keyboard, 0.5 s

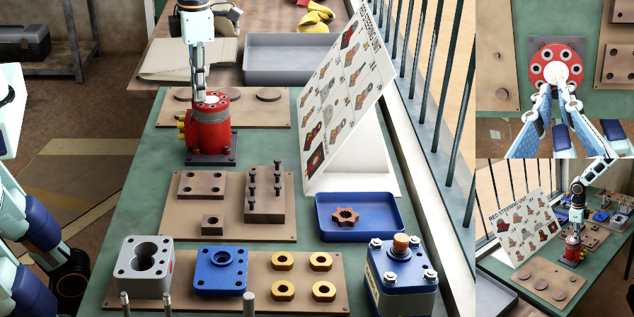R -95 559 1160, 0 100 1, 23 1 -97, 12. Base. Camera 1527, -1 53 85, 100 2 0

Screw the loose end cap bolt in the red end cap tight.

> a2 s6 e51 x4
